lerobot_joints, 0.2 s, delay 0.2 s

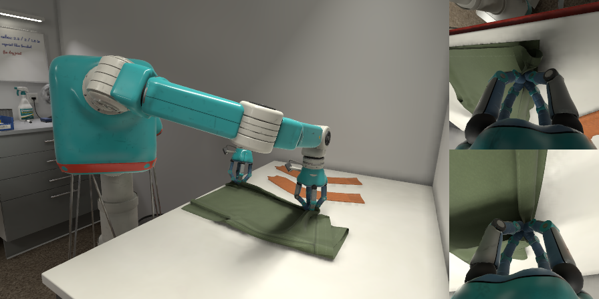R joints 67 40 -68 65 77 -81 59, 564 -254 834, 1 -1 -100, 93 -37 1, 2, tips 0 -9 120, 5 0 118, 0 6 118, -8 0 119. L joints 65 20 -65 78 79 -87 -36, 427 21 833, -20 -14 -97, 18 97 -18, 5, tips 0 10 120, 5 0 117, 0 -8 119, -8 0 119. Torso joints 454. Base. Camera 105 -941 1177, 26 94 -21, 96 -26 2
{"right_j1.pos": 66.8, "right_j2.pos": 39.8, "right_j3.pos": -67.8, "right_j4.pos": 65.5, "right_j5.pos": 77.5, "right_j6.pos": -80.6, "right_j7.pos": 59.1, "right_grip.pos": 1, "right_thumb_x.pos": 0.0, "right_thumb_y.pos": -8.8, "right_thumb_z.pos": 119.9, "right_index_x.pos": 5.5, "right_index_y.pos": 0.0, "right_index_z.pos": 118.1, "right_middle_x.pos": 0.0, "right_middle_y.pos": 6.3, "right_middle_z.pos": 118.5, "right_ring_x.pos": -8.3, "right_ring_y.pos": 0.0, "right_ring_z.pos": 118.9, "left_j1.pos": 65.0, "left_j2.pos": 19.8, "left_j3.pos": -65.0, "left_j4.pos": 77.7, "left_j5.pos": 79.3, "left_j6.pos": -86.7, "left_j7.pos": -35.6, "left_grip.pos": 4, "left_thumb_x.pos": 0.0, "left_thumb_y.pos": 10.2, "left_thumb_z.pos": 119.8, "left_index_x.pos": 5.0, "left_index_y.pos": 0.0, "left_index_z.pos": 117.1, "left_middle_x.pos": 0.0, "left_middle_y.pos": -7.8, "left_middle_z.pos": 118.7, "left_ring_x.pos": -8.1, "left_ring_y.pos": 0.0, "left_ring_z.pos": 119.3, "t1.pos": 453.6, "forward.pos": 0.0, "left.pos": 0.0, "turn_left.pos": 0.0}

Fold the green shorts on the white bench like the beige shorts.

{"right_j1.pos": 67.2, "right_j2.pos": 39.9, "right_j3.pos": -67.8, "right_j4.pos": 65.8, "right_j5.pos": 77.5, "right_j6.pos": -81.3, "right_j7.pos": 59.5, "right_grip.pos": 0, "right_thumb_x.pos": 0.0, "right_thumb_y.pos": 10.3, "right_thumb_z.pos": 105.7, "right_index_x.pos": -19.5, "right_index_y.pos": 0.0, "right_index_z.pos": 97.8, "right_middle_x.pos": 0.0, "right_middle_y.pos": -18.8, "right_middle_z.pos": 97.7, "right_ring_x.pos": 18.7, "right_ring_y.pos": 0.0, "right_ring_z.pos": 96.9, "left_j1.pos": 65.3, "left_j2.pos": 20.0, "left_j3.pos": -64.6, "left_j4.pos": 78.2, "left_j5.pos": 79.8, "left_j6.pos": -87.2, "left_j7.pos": -35.2, "left_grip.pos": 0, "left_thumb_x.pos": 0.0, "left_thumb_y.pos": -9.8, "left_thumb_z.pos": 105.7, "left_index_x.pos": -17.8, "left_index_y.pos": 0.0, "left_index_z.pos": 99.0, "left_middle_x.pos": 0.0, "left_middle_y.pos": 18.1, "left_middle_z.pos": 98.1, "left_ring_x.pos": 17.8, "left_ring_y.pos": 0.0, "left_ring_z.pos": 98.0, "t1.pos": 453.5, "forward.pos": 0.0, "left.pos": 0.0, "turn_left.pos": 0.0}
